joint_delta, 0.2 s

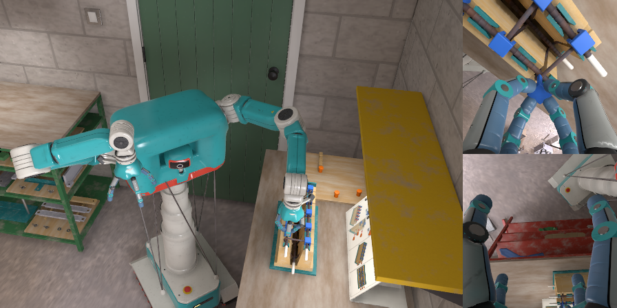R joints 113 83 -69 119 -52 103 157, 323 -267 369, 0 1 -100, 0 100 1, 126, tips 0 -73 123, 72 0 123, 0 72 123, -72 0 123. L joints 105 38 -100 60 -63 81 87, 586 174 185, -1 0 -100, 66 75 -1, 16, tips 0 15 123, 15 0 123, 0 -15 123, -15 0 123. Torso joints 392. Base. Camera 1306 -509 1287, -67 41 -62, 52 86 1

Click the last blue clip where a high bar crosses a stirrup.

Rm500500500r500500500 L502503499506497496505485t500487493i480500489m500519489r520500489 B500500500
